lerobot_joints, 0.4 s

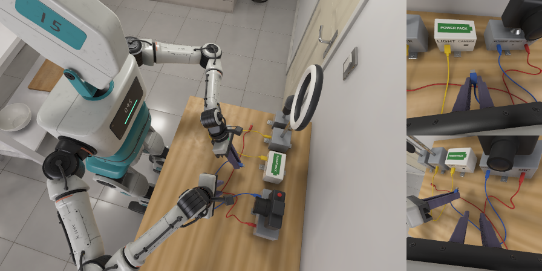R joints 75 51 -67 108 90 -74 50, 495 -125 989, 21 46 -87, 13 -89 -44, 28. L joints 77 26 -86 104 51 -73 86, 540 11 918, 50 -22 -84, -1 -97 25, 16. Torso joints 370. Base. Camera 514 -341 1827, -14 43 -89, 96 27 -2
{"right_j1.pos": 74.8, "right_j2.pos": 50.7, "right_j3.pos": -67.3, "right_j4.pos": 107.8, "right_j5.pos": 89.7, "right_j6.pos": -73.6, "right_j7.pos": 49.9, "right_grip.pos": 22, "left_j1.pos": 77.4, "left_j2.pos": 25.6, "left_j3.pos": -86.2, "left_j4.pos": 104.3, "left_j5.pos": 51.1, "left_j6.pos": -72.6, "left_j7.pos": 85.6, "left_grip.pos": 12, "t1.pos": 370.5, "forward.pos": 0.0, "left.pos": 0.0, "turn_left.pos": 0.0}

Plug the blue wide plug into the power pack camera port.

{"right_j1.pos": 81.0, "right_j2.pos": 55.8, "right_j3.pos": -70.8, "right_j4.pos": 123.7, "right_j5.pos": 74.2, "right_j6.pos": -83.3, "right_j7.pos": 53.4, "right_grip.pos": 22, "left_j1.pos": 82.0, "left_j2.pos": 14.5, "left_j3.pos": -90.6, "left_j4.pos": 84.9, "left_j5.pos": 54.1, "left_j6.pos": -77.1, "left_j7.pos": 74.4, "left_grip.pos": 0, "t1.pos": 370.0, "forward.pos": -0.2, "left.pos": 0.0, "turn_left.pos": 0.0}
